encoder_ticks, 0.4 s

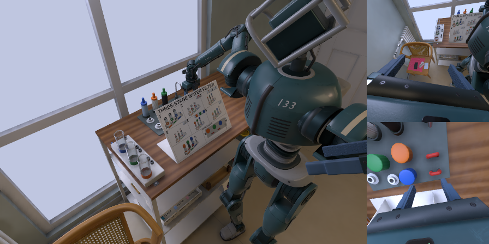R joints 77 138 -116 104 -92 50 43, 27 -630 132, 3 -9 -100, -97 -23 -1, 64. L joints 91 101 -36 130 -36 77 -40, 260 248 564, 42 -68 -60, -90 -22 -38, 110. Torso joints 499. Base. Camera 602 356 882, -36 -68 -64, -87 50 -4
2920,3615,731,3234,1002,2613,2536,64,3079,3200,1639,3523,1638,2923,1591,110,499,0,0,2048

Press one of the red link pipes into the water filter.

2914,3588,639,3191,1016,2523,2527,64,3078,3201,1637,3524,1638,2922,1589,110,499,0,0,2048
